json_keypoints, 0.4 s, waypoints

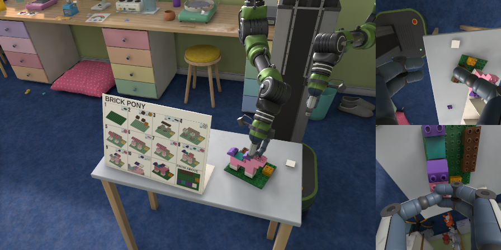R 535 -108 126, 0 0 -100, -94 34 0, 0, tips 0 -3 128, 12 4 129, -12 4 130. L 362 47 215, 0 0 -100, 98 -19 0, 43, tips 0 31 130, 12 -29 131, -12 -29 131. Base. Camera 1244 -96 848, -72 -26 -65, -30 95 -5
{"right": {"points": [535.4, -108.6, 245.6, 544.5, -111.7, 125.5, 525.7, -104.9, 125.6], "thumb": [0.0, -3.3, 127.7], "index": [11.5, 3.9, 129.3], "middle": [-11.5, 3.5, 129.5]}, "left": {"points": [362.1, 47.5, 335.0, 392.7, 41.0, 215.0, 330.7, 53.0, 215.1], "thumb": [0.0, 31.0, 129.8], "index": [11.5, -29.2, 130.7], "middle": [-11.5, -29.4, 131.0]}, "base": [0.0, 0.0, 0.000]}

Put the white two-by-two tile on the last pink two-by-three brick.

{"right": {"points": [506.5, -170.8, 255.7, 531.5, -186.2, 135.6, 481.0, -154.6, 135.8], "thumb": [0.0, -30.5, 129.2], "index": [11.5, 29.7, 130.4], "middle": [-11.5, 28.4, 130.6]}, "left": {"points": [390.9, 35.2, 267.1, 424.6, 42.0, 147.9, 363.4, 29.6, 146.3], "thumb": [0.0, 31.0, 129.7], "index": [11.5, -28.9, 130.9], "middle": [-11.5, -29.7, 131.1]}, "base": [-0.3, 0.0, 0.000]}
